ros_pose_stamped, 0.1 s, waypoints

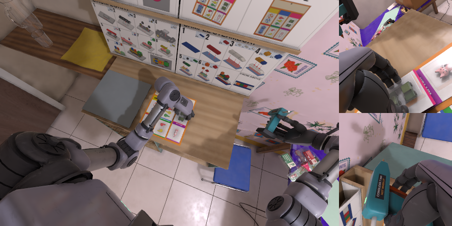R 667 -184 151, 8 100 -4, 6 -5 -100, 47, tips 14 27 124, 24 89 126, 5 90 125, -14 83 122, -36 84 109. L 445 158 30, -1 -1 -100, -32 95 -1, 37, tips 14 -20 124, 23 -72 125, 5 -72 126, -12 -43 55, -28 -40 51. Base. Camera 202 37 744, 27 24 -93, 66 -75 0
right_pose: {position: {x: 0.6672, y: -0.1841, z: 0.1515}, orientation: {x: -0.722, y: 0.005, z: -0.049, w: 0.691}}
right_gripper: {position: 0.0473}
right_thumb: {thumb_x: 0.0143, thumb_y: 0.0270, thumb_z: 0.1239}
right_index: {index_x: 0.0243, index_y: 0.0888, index_z: 0.1255}
right_middle: {middle_x: 0.0050, middle_y: 0.0899, middle_z: 0.1253}
right_ring: {ring_x: -0.0140, ring_y: 0.0833, ring_z: 0.1219}
right_little: {little_x: -0.0358, little_y: 0.0841, little_z: 0.1095}
left_pose: {position: {x: 0.4449, y: 0.1579, z: 0.0304}, orientation: {x: 0.161, y: -0.987, z: 0.005, w: 0.008}}
left_gripper: {position: 0.0371}
left_thumb: {thumb_x: 0.0138, thumb_y: -0.0200, thumb_z: 0.1242}
left_index: {index_x: 0.0227, index_y: -0.0721, index_z: 0.1254}
left_middle: {middle_x: 0.0050, middle_y: -0.0720, middle_z: 0.1256}
left_ring: {ring_x: -0.0118, ring_y: -0.0434, ring_z: 0.0555}
left_little: {little_x: -0.0278, little_y: -0.0404, little_z: 0.0509}
base: {forward: 0.0000, left: 0.0000, turn_left: 0.000}

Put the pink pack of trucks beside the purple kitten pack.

right_pose: {position: {x: 0.6672, y: -0.1842, z: 0.1520}, orientation: {x: -0.722, y: 0.005, z: -0.048, w: 0.691}}
right_gripper: {position: 0.0468}
right_thumb: {thumb_x: 0.0155, thumb_y: 0.0255, thumb_z: 0.1242}
right_index: {index_x: 0.0242, index_y: 0.0867, index_z: 0.1257}
right_middle: {middle_x: 0.0050, middle_y: 0.0877, middle_z: 0.1251}
right_ring: {ring_x: -0.0139, ring_y: 0.0835, ring_z: 0.1219}
right_little: {little_x: -0.0362, little_y: 0.0840, little_z: 0.1095}
left_pose: {position: {x: 0.4439, y: 0.1582, z: 0.0234}, orientation: {x: 0.161, y: -0.987, z: 0.002, w: 0.001}}
left_gripper: {position: 0.0228}
left_thumb: {thumb_x: 0.0157, thumb_y: -0.0339, thumb_z: 0.1215}
left_index: {index_x: 0.0218, index_y: -0.0656, index_z: 0.1233}
left_middle: {middle_x: 0.0050, middle_y: -0.0630, middle_z: 0.1225}
left_ring: {ring_x: -0.0117, ring_y: -0.0434, ring_z: 0.0554}
left_little: {little_x: -0.0276, little_y: -0.0405, little_z: 0.0510}
base: {forward: -0.0006, left: 0.0002, turn_left: 0.000}
